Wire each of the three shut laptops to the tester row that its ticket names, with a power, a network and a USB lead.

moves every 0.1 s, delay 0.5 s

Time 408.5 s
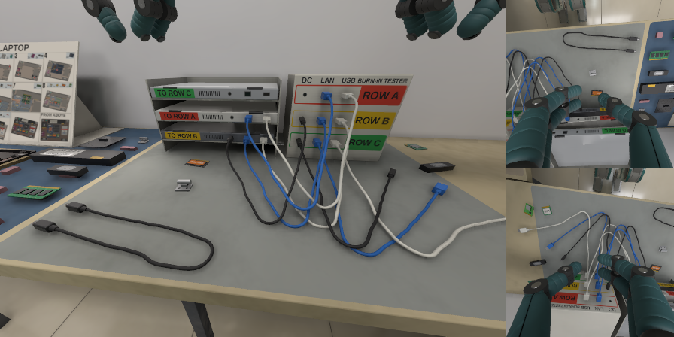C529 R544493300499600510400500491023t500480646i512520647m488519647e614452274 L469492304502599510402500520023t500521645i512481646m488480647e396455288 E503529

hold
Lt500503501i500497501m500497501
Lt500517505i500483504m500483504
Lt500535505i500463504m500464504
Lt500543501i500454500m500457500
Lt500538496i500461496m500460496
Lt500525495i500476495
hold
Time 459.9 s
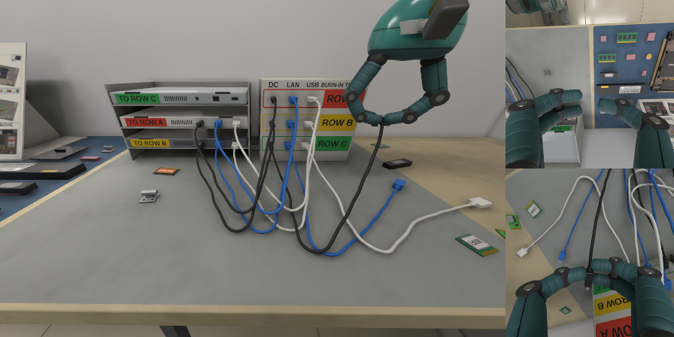C529 R550519316501600507405499531005t500487629i512509629m488510631e615451277 L413490301501600510401500510019t500519629i512482631m488483630e367446237 E500529

R458486493500487500500
R458488493499488500500e466493517
R456491496499489501500e463494516
R456494500500489501500e461497515
R455497502500490501500e458499514
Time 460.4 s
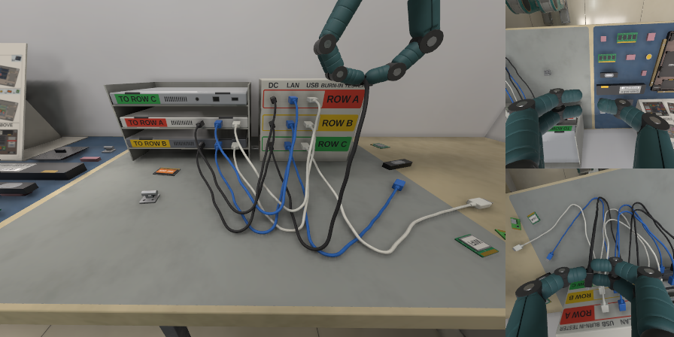C529 R533505308500600508401499512005t500487629i512509629m488510631e606444282 L413490301501600509401500510019t500519629i512482631m488483630e367446237 E500529

R455500504500491500500e459501512
R455501506501491500500e457502510
R456501508501493501500e458502507
R459504514501498500500
R462505520502502500500
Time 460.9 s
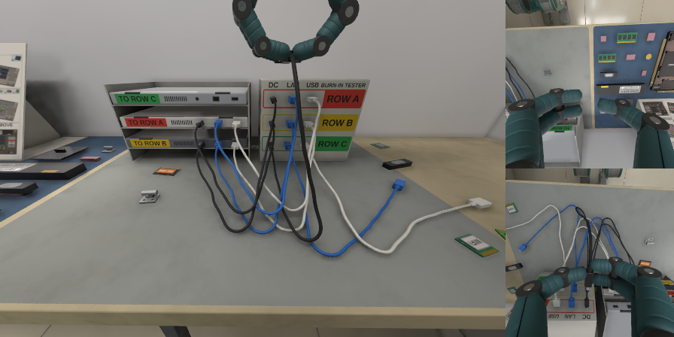C529 R509500306498600507401499490005t500487629i512509629m488510631e587441291 L413490301501600510401500510019t500519629i512482631m488483630e367446237 E500529

R463509524503505500500
R466511526503506500500
R475517526502505500500
R485522525
R493523522501501501500
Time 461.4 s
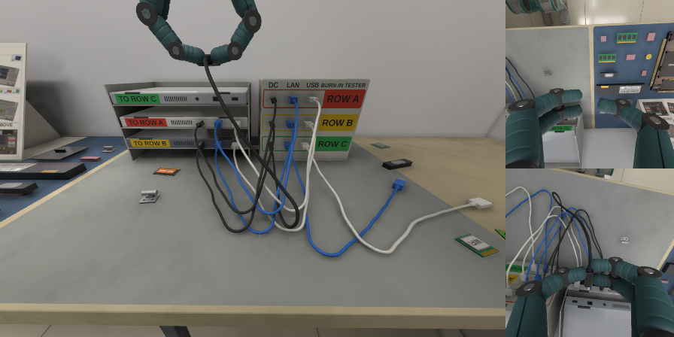C529 R486501312498600507402500480005t500487629i512509629m488510631e564442296 L413490301501600510401500510019t500519629i512482631m488483630e367446237 E500529

R498520517
R500515512
R500509508501500500500
R500505505
Re499497499
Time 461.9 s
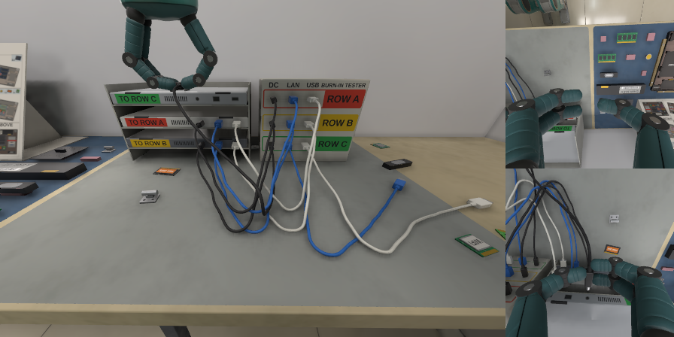C529 R473510325499600510401501487005t500487629i512509629m488510631e545449296 L413490301501600510401500510019t500519629i512482631m488483630e368446237 E500529

hold
hold
hold
R500500505t500511493i500492496m500489494
R500500510501501500500t500515490i500489494m500486492
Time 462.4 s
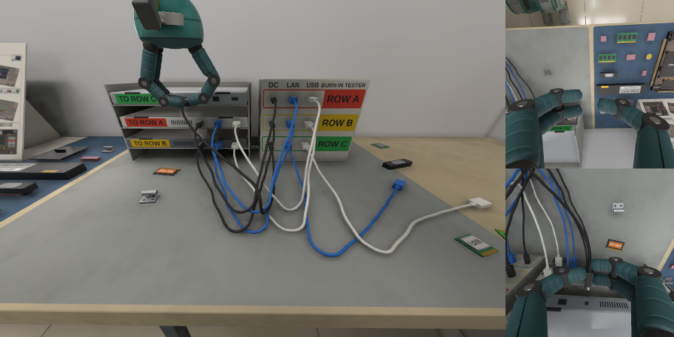C529 R472516330499599511401501487005t500487629i512509629m488510631e543454297 L413490301501600510401500510019t500519629i512482631m488483630e367446237 E500529

R499500512t500516490
R499500512m500485491
R500500510t500516489i500489494
R500500508m500484491
hold
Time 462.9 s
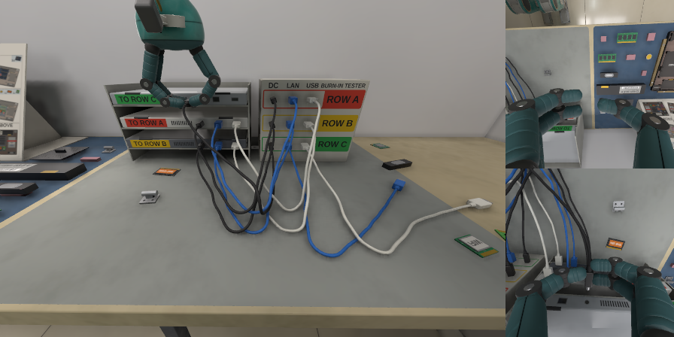C529 R472516331499599511401501488005t500487629i512509629m488510631e542454297 L413491301501600510401500510019t500519629i512482631m488483630e367446237 E500529

hold
hold
R500500501501503500500
R500500501501505500500
R500500502
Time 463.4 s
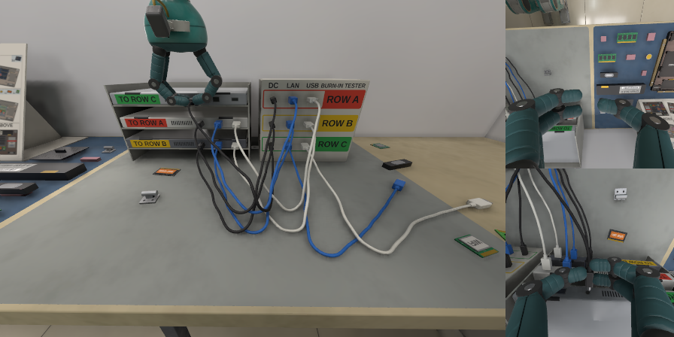C529 R472516337499599512401501488004t500488629i512508629m488510631e540455296 L413491301501600510401500510019t500519629i512482631m488483630e367446237 E500529

R500500503
R500500504
R501499505
R501499505
R500499505
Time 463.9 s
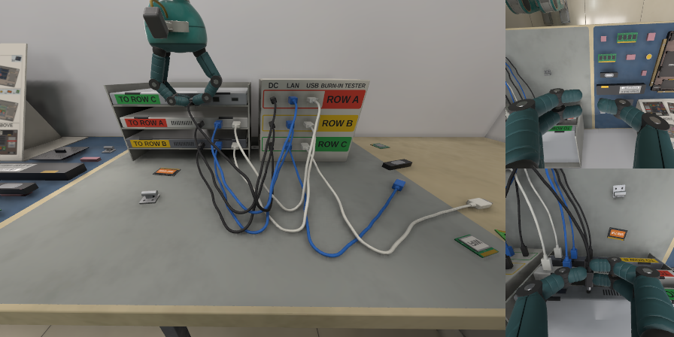C529 R472516337500599512400501493004t500488629i512508629m488510631e539455296 L413491301501600510401500510019t500519629i512482631m488483630e367446237 E500529

hold
hold
hold
hold
hold
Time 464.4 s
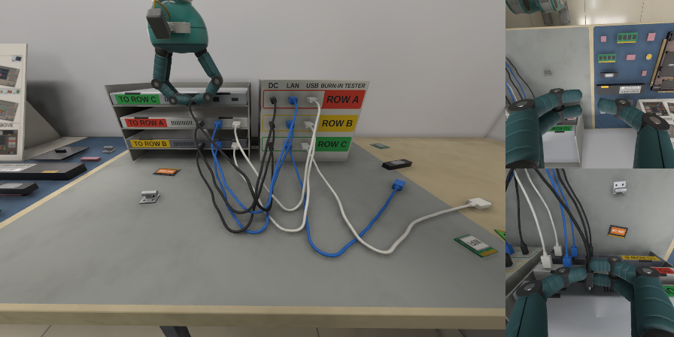C529 R472516339500599512400501492004t500488629i512508629m488510632e538455296 L413490301501600510401500510019t500519629i512482631m488483630e367446237 E500529

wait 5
Rt500520485i500486492m500481488
R501499505i500486491m500481487
R501499506t500521484i500485491
R501499507m500480487
R501499508
hold
hold
hold
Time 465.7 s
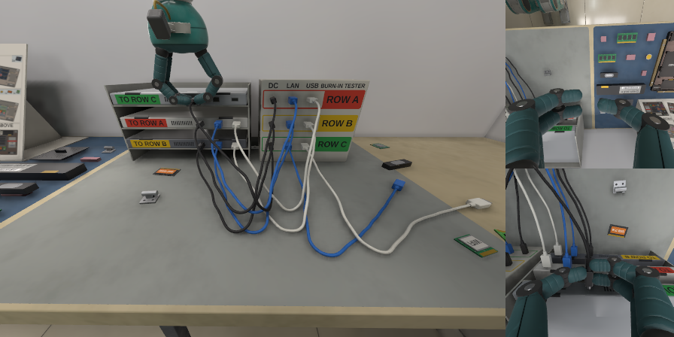C529 R472516339500599512400501492004t500488630i512508629m488509632e538456296 L413490301501600510401500510019t500519629i512482631m488483630e367446237 E500529

hold
hold
hold
hold
R502499508
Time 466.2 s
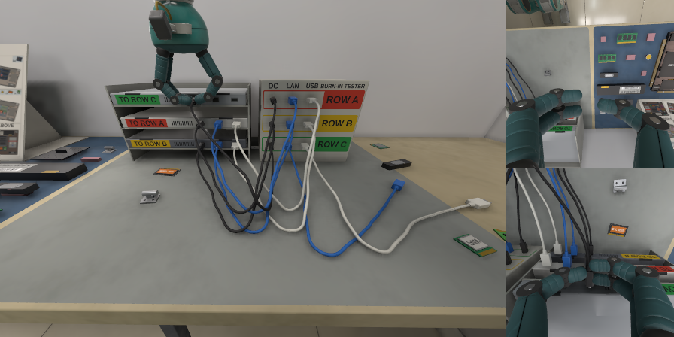C529 R472516340500599512400501492004t500488630i512507629m488510632e537456296 L413490301501600510401500510019t500519629i512482631m488483630e367446237 E500529

R502499509
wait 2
L500501502
R502499509
R502499510
hold
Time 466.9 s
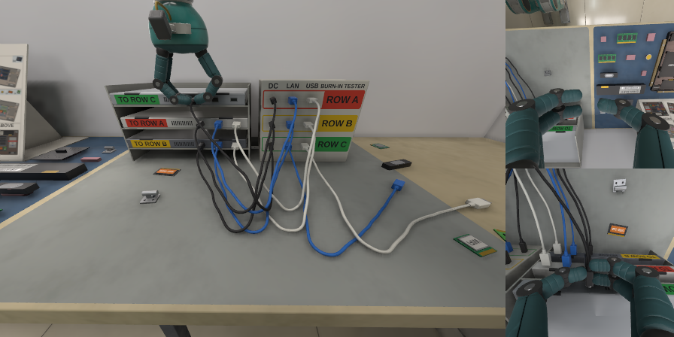C529 R472516340500599512400501492004t500488630i512507629m488510632e537456296 L413490301501600510401500510019t500519629i512482631m488483630e367446237 E500529

hold
R502500511
R501501511
R501500510
R502498510
hold
R503497510
R503497510501501500500
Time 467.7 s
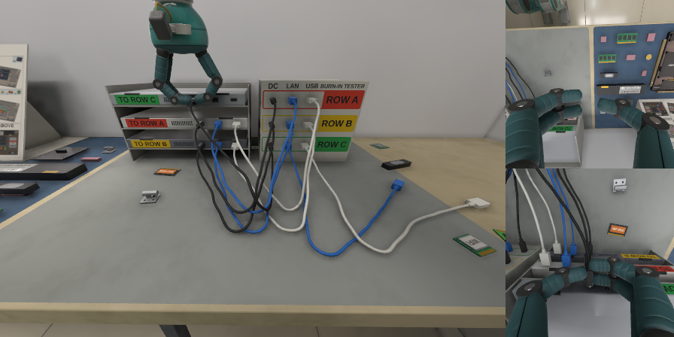C529 R472516340500599512400501492004t500488630i512507629m488510632e536456296 L413490301501600510401500510019t500519629i512482631m488483630e367446237 E500529

hold
hold
R503500507
hold
R502500507
